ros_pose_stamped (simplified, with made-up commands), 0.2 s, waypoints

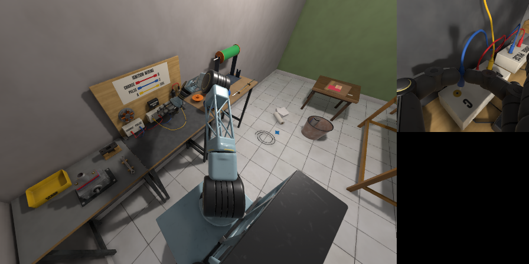R 848 -192 65, 9 70 -71, -9 71 69, 4, tips 0 -16 158, 30 105 172, 0 11 160, -30 95 176. Base. Camera 2 154 829, 52 -41 -75, -62 -78 0
pose: {position: {x: 0.8479, y: -0.1921, z: 0.0646}, orientation: {x: -0.023, y: 0.924, z: 0.378, w: 0.061}}
gripper: {position: 0.0037}
thumb: {thumb_x: 0.0000, thumb_y: -0.0162, thumb_z: 0.1577}
index: {index_x: 0.0303, index_y: 0.1054, index_z: 0.1718}
middle: {middle_x: 0.0000, middle_y: 0.0108, middle_z: 0.1603}
ring: {ring_x: -0.0303, ring_y: 0.0947, ring_z: 0.1759}
base: {forward: 0.0000, left: 0.0000, turn_left: 0.000}

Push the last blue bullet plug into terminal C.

pose: {position: {x: 0.8550, y: -0.1905, z: 0.0520}, orientation: {x: -0.040, y: 0.914, z: 0.401, w: 0.047}}
gripper: {position: 0.0000}
thumb: {thumb_x: 0.0000, thumb_y: 0.0025, thumb_z: 0.1453}
middle: {middle_x: 0.0000, middle_y: -0.0192, middle_z: 0.1373}
